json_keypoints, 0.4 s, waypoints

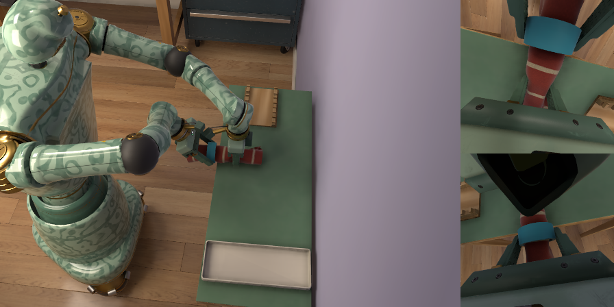R 532 46 24, 64 3 -77, 4 -100 0, 65. L 616 49 16, 0 0 -100, -3 100 0, 36. Base. Camera 688 -717 1133, -7 57 -82, 99 12 0
{"right": {"points": [455.3, 42.6, 116.8, 530.0, 88.0, 24.4, 533.2, 3.4, 24.2]}, "left": {"points": [616.7, 49.1, 136.0, 615.6, 77.2, 16.1, 617.3, 21.6, 15.9]}, "base": [0.0, 0.0, 0.000]}

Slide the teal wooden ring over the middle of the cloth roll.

{"right": {"points": [454.9, 42.5, 118.1, 529.8, 83.0, 25.7, 532.7, 8.2, 25.6]}, "left": {"points": [591.8, 47.4, 136.3, 583.3, 74.9, 16.6, 585.0, 20.0, 16.5]}, "base": [-0.2, 0.0, 0.000]}
